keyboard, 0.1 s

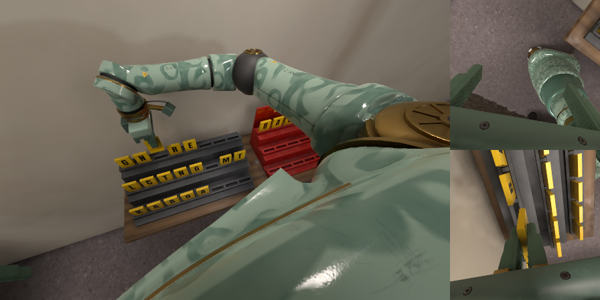R -226 419 312, -1 100 0, 31 0 -95, 8. L -427 385 -57, 0 100 0, 79 0 62, 110. Base. Head -38 56. Camera 1455, 0 83 56, 100 0 0

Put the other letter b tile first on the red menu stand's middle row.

R> d20 w1 x8
